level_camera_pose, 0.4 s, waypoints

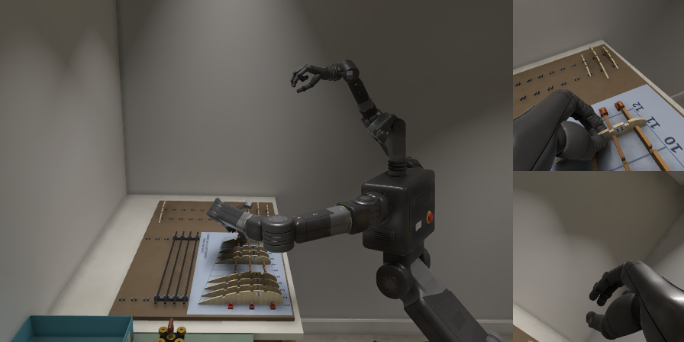R 167 222 1785, -70 71 -12, -70 -71 -12, 14, tips 15 32 125, 23 62 125, 7 61 125, -10 40 66, -22 40 59. L -21 778 1584, 40 91 12, 4 12 -99, 0, tips 15 -42 124, 20 -55 125, 5 -54 125, -10 -43 56, -22 -42 51. Base. Camera 820, 1 31 95, 100 -4 0
R542555696430571488430429488014t500500500i500500500m500500500r500500500l500500500 L495694646540591512504512401000t500500500i500500500m500500500r500500500l500500500 B500500500

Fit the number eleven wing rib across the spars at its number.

R542556696430571488430429488015t500500499m500501500r500500499 L495696646538592512504511401000t504466481i501515493m500519488l501500500
